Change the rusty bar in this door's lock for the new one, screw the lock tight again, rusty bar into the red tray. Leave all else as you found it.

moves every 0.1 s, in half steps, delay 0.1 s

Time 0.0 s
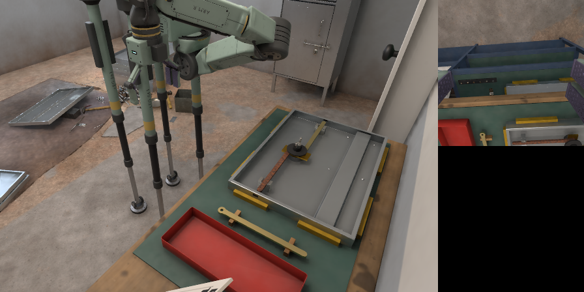C538 R458587416500600500562500578120e536561446

hold
B501497500
B503491500
B506482500
B509473500
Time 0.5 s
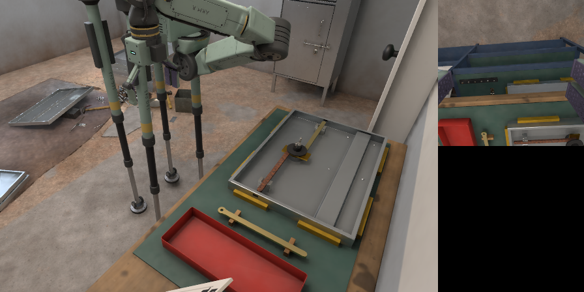C538 R457586413500600500562500578120e535561443

B512466500
B513463500
B513462500
B512463500
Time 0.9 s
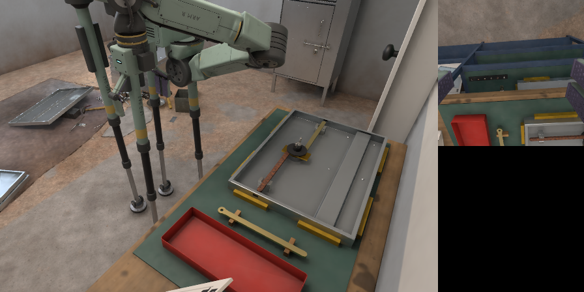C538 R453587400500600500562500578120e531561432

B511467500
B509474500
B506483500
B503493500
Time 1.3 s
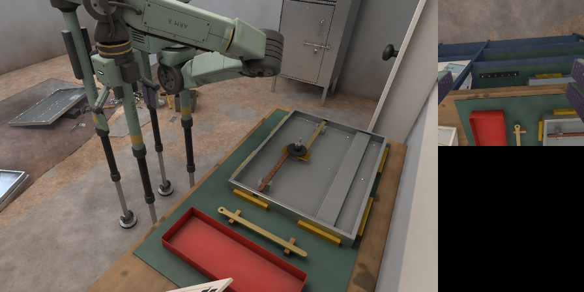C538 R448587387500600500562500578120e526561417

hold
hold
hold
hold
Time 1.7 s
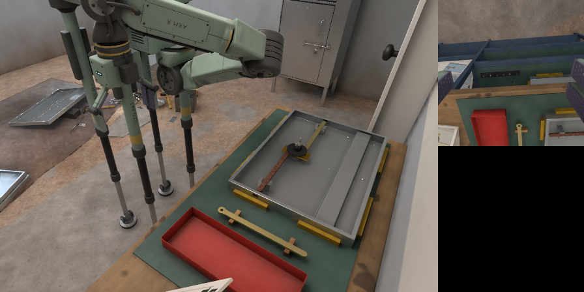C538 R448586387500600500562500578120e526560417

hold
R512502502500494500460
R528504504500488500460
R553508509500478500460
R575510512500468500460
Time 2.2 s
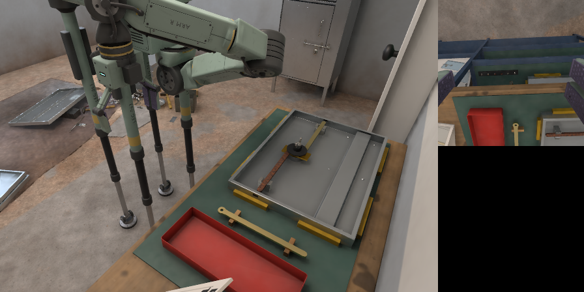C538 R452587388500600500558500582112e530562421

R595512515500458500460e563500589
R605514516500452500460e562490611
R609514518500450500460e554496610
R609514516500452500460
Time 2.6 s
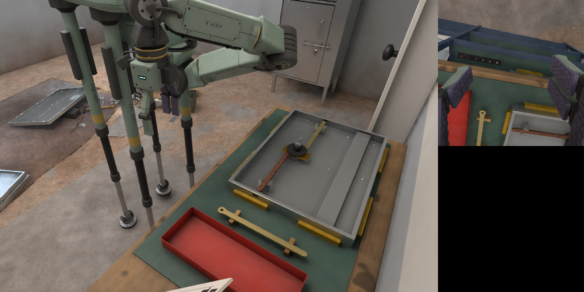C538 R471590391500600499531501595077e542562441

R613516517502450498466
R609516516502452498500e527502600
R611514517500450498500e516488609
R609512516500452498500e511494598
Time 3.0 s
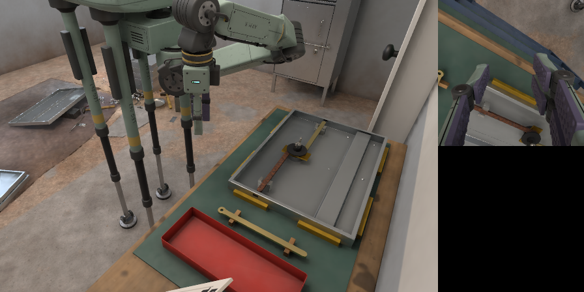C538 R491593394499600500501500600045e548564456

R611514517500452500500e511508584
R609516516500452500500
R609516518500452498500
R609516516500452498500
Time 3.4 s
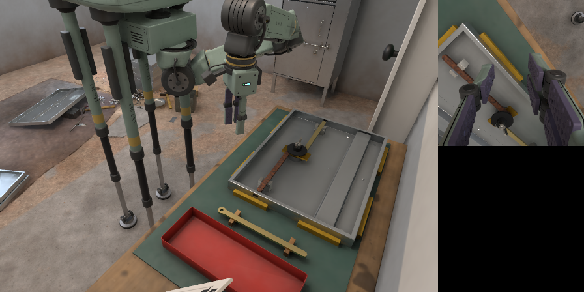C538 R516596398499600500463500593039e551566477

R609516516500450498500
R607514516500452498500
R601514515500456498500
R591512514500460498500
